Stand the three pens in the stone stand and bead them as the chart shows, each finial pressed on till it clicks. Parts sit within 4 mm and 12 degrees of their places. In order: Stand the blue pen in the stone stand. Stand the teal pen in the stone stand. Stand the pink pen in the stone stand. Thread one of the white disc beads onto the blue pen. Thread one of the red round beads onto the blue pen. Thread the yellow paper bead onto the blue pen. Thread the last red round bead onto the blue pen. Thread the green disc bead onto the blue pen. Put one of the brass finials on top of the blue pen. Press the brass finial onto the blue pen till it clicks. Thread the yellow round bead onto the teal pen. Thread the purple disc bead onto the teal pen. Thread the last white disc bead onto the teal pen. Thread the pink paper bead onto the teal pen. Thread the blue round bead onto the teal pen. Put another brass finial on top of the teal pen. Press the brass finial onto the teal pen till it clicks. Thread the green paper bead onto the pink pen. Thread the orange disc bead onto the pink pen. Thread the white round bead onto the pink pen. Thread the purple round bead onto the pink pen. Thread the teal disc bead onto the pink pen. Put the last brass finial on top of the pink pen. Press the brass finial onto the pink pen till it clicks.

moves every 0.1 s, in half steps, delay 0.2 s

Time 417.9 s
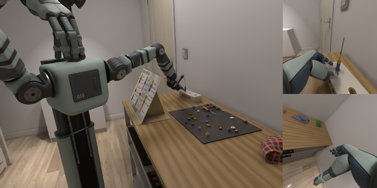C516 R469502342499600500570501429080t513490603i518589604m503590605r489590602e392470382 L577601605573563526532502405011t512477605i513444606m506463562r492466555e527515537

L492468459515522526500
L503474458514522528500
L513484456514522528500
L519492456515522526500
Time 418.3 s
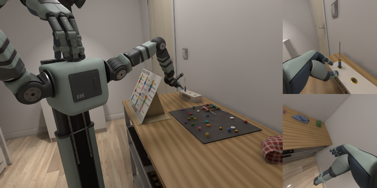C516 R469502342500600500570501429080t513490603i518589604m503590605r489590602e392470382 L574594598566572522517515403011t512477605i513444606m506463562r492466555e529506529

L524496456515522526500
L528498451514522528500
L529498449515522526500
L531498450513522525500
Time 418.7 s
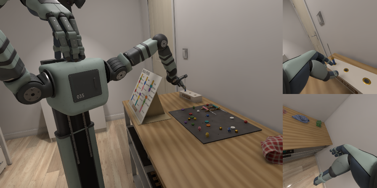C516 R469502342500600501570501429080t513490603i518589604m503590605r489590602e392470382 L578592588553582521496526404011t512477605i513444606m506463562r492466555e531503521

L530498452513522525500
L531498450515522526500
L529500449515522526500
L531500450515522526500
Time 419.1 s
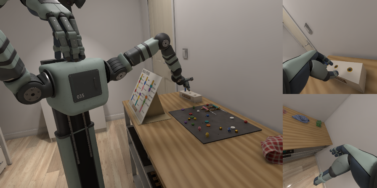C516 R469502342500600501570501429080t513490603i518589604m503590605r489590602e392470382 L584592577540589521475533409011t512477605i513444606m506463562r492466555e533503513

L531498450514522528500
L529498449514522528500
L528500451513522525500
L529500449513522525500
